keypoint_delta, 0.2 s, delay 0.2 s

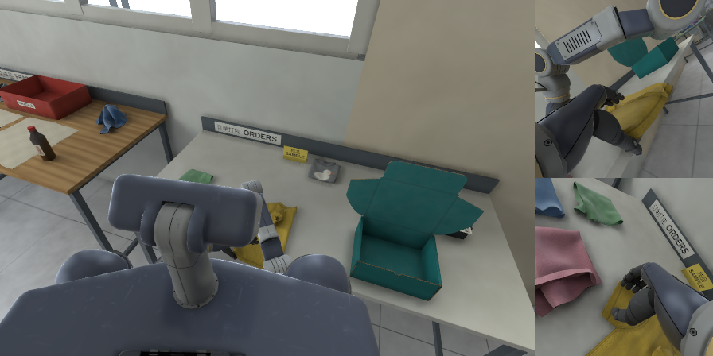R -78 897 818, 0 100 0, -29 0 96, 46, tips 15 17 124, 21 77 125, 4 77 125, -13 77 121, -28 79 109. L -53 904 609, 62 76 20, -72 65 -25, 96, tips 16 9 124, 21 -102 126, 4 -101 125, -13 -102 122, -28 -101 104. Base. Camera 923, 2 66 75, 100 -4 0

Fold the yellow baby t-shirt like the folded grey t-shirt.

R499504500499499504502499496t500500500i500500500m500500500r500500500 L498499500517486505485514494t499487501i500510500m500512500r500513500l500510504 B500500500
